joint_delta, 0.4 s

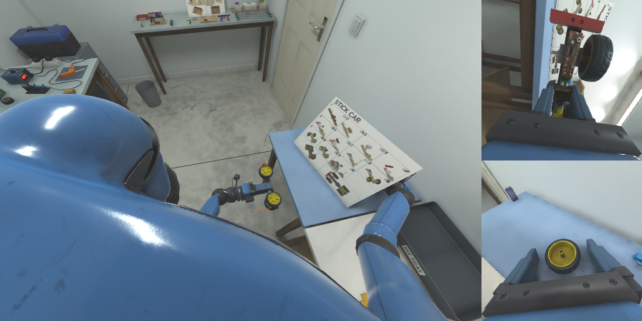R joints 21 33 48 43 -32 128, 770 -393 821, 85 6 -52, 7 -100 0, 93. L joints 5 -30 106 101 -54 162, 378 63 863, 67 -74 0, 0 0 100, 32. Torso joints 646. Base. Camera 88 35 1556, 43 26 -86, 52 -86 0

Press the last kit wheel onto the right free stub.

R500500502498499502460 L500500500501500500468 B500500500
